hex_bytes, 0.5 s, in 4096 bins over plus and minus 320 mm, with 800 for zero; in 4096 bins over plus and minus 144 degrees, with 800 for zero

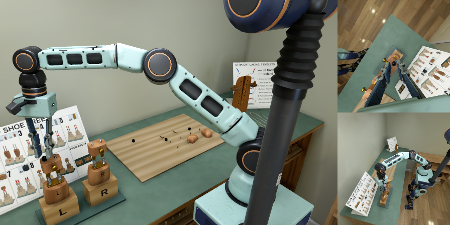R -370 511 693, 0 99 -12, -100 0 3, 21. Base. Camera 811, 1 47 88, 100 -3 0

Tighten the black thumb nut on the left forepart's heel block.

7FE8007FE8297C1539D8A800800800
